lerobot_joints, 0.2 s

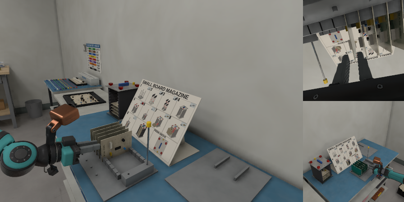R joints 45 -13 137 -62 -41 48, 554 -313 95, 97 -16 -17, 16 99 2, 18. Base. Camera 268 -824 463, 72 61 -32, 66 -75 4
{"j1.pos": 45.2, "j2.pos": -12.5, "j3.pos": 137.4, "j4.pos": -61.5, "j5.pos": -41.3, "j6.pos": 48.1, "grip.pos": 16, "forward.pos": 0.0, "left.pos": 0.0, "turn_left.pos": 0.0}

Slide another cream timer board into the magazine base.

{"j1.pos": 43.3, "j2.pos": -10.0, "j3.pos": 136.3, "j4.pos": -58.1, "j5.pos": -40.7, "j6.pos": 45.0, "grip.pos": 16, "forward.pos": -0.1, "left.pos": 0.1, "turn_left.pos": 0.0}
